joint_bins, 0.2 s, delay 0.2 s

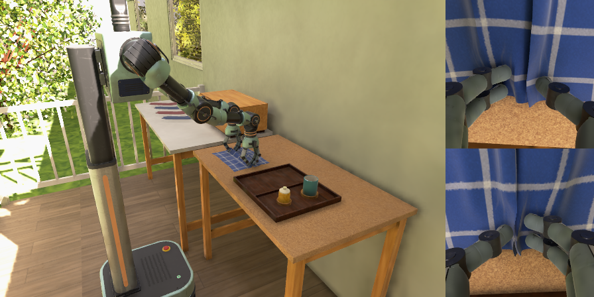R joints 39 -14 37 -11 -75 11, 586 -101 16, 2 0 -100, 100 0 2, 11, tips 0 -15 144, 12 13 146, -12 13 146. L joints 41 -13 33 -10 -74 11, 590 103 17, 1 0 -100, -100 0 -1, 27, tips 0 25 145, 12 -17 145, -12 -20 146. Torso joints 830. Base. Camera -135 -1265 677, 40 83 -39, 90 -44 -2

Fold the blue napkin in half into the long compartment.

127 128 133 128 122 127 53 128 123 128 128 135 129 128 134 129 126 128 131 128 126 128 24 128 128 128 128 128 128 128 128 128 128 128 128 128
